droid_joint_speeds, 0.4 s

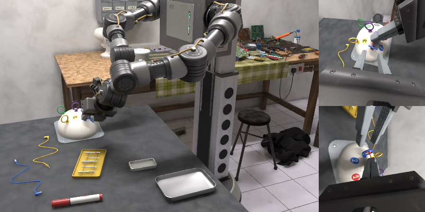R joints 83 -20 -112 60 -47 -53 -116, 664 156 892, 86 11 -50, 50 7 86, 0. L joints 71 33 -70 53 -65 28 -173, 670 216 890, 14 -76 -63, -96 6 -28, 33. Torso joints 719. Camera 1045 1307 1408, -49 -78 -39, -85 52 1

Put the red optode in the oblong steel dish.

[-0.09, -0.06, 0.07, -0.15, 0.09, -0.07, -0.19, 1.00, 0.30, -0.27, -0.82, -0.47, 0.15, 0.70, -0.01, 0.73, -0.004]
